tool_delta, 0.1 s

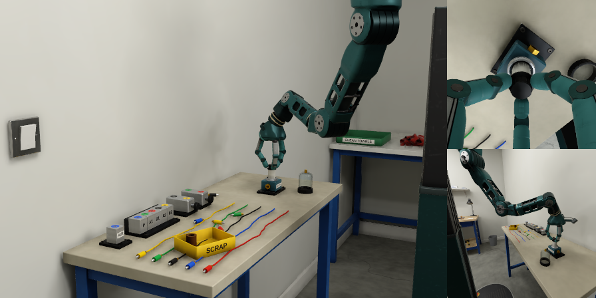R 178 419 1947, 0 100 0, 93 0 -38, 25, tips 0 -22 152, 18 10 152, -18 10 152. Base. Camera 519, 0 18 98, 100 0 0

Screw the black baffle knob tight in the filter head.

R501500500500500444507t500497500i503502500m497502500 B500500500
